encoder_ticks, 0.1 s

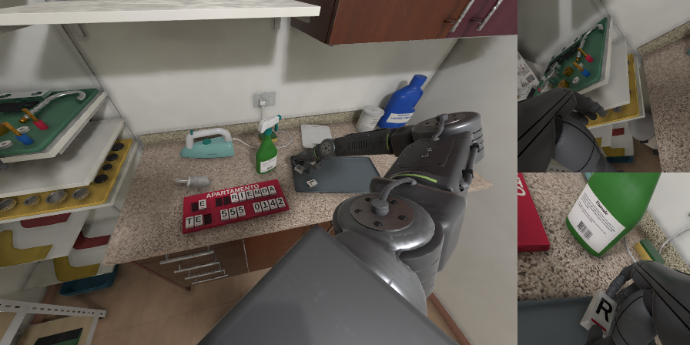R joints 62 95 -101 91 112 -15 -27, 391 -548 947, -1 0 -100, 100 8 -1, 22, tips 14 15 91, 14 63 92, 5 36 54, -8 33 49, -18 33 44. L joints 132 43 -115 105 88 -68 62, 546 164 1296, 0 0 -100, -100 0 0, 81, tips 13 10 103, 18 -89 104, 3 -90 105, -11 -90 102, -24 -88 86. Torso joints 856. Base. Head -41 48. Camera 112 -54 1525, 50 -44 -75, -66 -75 0
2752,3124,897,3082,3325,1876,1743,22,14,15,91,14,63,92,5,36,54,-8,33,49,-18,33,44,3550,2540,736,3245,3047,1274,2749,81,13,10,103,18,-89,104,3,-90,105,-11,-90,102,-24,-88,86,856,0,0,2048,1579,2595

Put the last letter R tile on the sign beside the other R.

2735,3159,919,3250,2741,1858,2373,7,15,31,86,16,47,86,5,37,53,-8,34,48,-18,34,44,3550,2539,736,3244,3047,1274,2749,81,13,10,103,18,-89,104,3,-90,105,-11,-90,102,-24,-88,86,856,0,0,2048,1581,2595
